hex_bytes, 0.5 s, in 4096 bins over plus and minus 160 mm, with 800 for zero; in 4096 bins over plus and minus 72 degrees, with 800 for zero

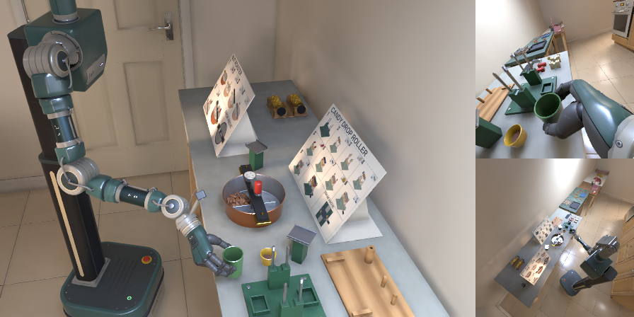R -19 980 883, 82 58 -4, -6 1 -100, 50, tips 15 12 124, 23 78 125, 6 77 125, -10 42 56, -22 42 51. Base. Camera 1048, 0 58 82, 100 0 0

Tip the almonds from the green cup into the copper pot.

7538148727F8804808A1A800800800800800800800800800800800800800800800800800800
